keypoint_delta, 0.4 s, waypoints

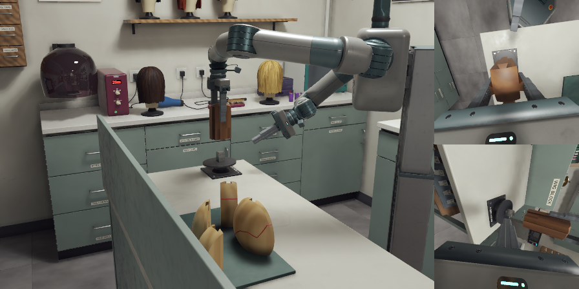R 158 495 1753, -86 50 -12, -50 -87 -7, 0. L 3 388 1735, 0 100 0, 42 0 -91, 68. Base. Camera 635, 0 28 96, 100 1 0

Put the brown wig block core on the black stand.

R500500500500500499500500499 L501537502494501511506500491 B500500500
